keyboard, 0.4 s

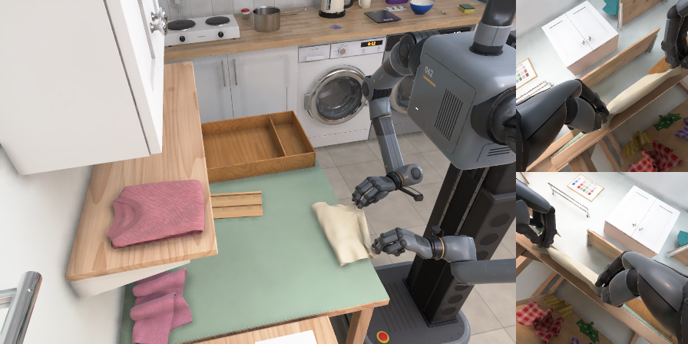R 306 872 855, -73 58 -36, -51 -82 -27, 0, tips 16 44 121, 24 56 124, 6 56 124, -13 52 121. L 316 871 671, -82 57 5, 57 82 -3, 0, tips 17 -48 120, 24 -56 124, 6 -48 121, -14 -43 56. Base. Camera 1699, -3 64 77, 100 5 0

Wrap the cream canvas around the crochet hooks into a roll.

R> a1 f2 s1 L> a1 f2
